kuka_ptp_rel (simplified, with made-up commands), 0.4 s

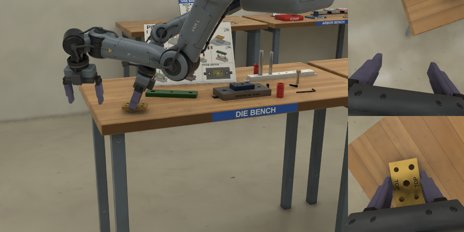R joints 62 -1 -97 48 -43 -20 -84, 584 63 34, 31 21 -93, 56 -83 0, 56. L joints 25 -2 14 79 36 -101 72, 558 318 116, 11 -22 -97, -88 -48 1, 94. Torso joints 611. Base. Camera -628 1274 566, 61 -73 -32, -77 -64 -1

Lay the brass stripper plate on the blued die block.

R: PTP_REL {A1 3.00, A2 17.86, A3 0.75, A4 26.42, A5 -3.96, A6 -4.13, A7 2.86}
R: GRIP(45.8)
L: PTP_REL {A1 -0.05, A2 0.04, A3 0.01, A4 0.05, A5 0.00, A6 -0.03, A7 -0.02}
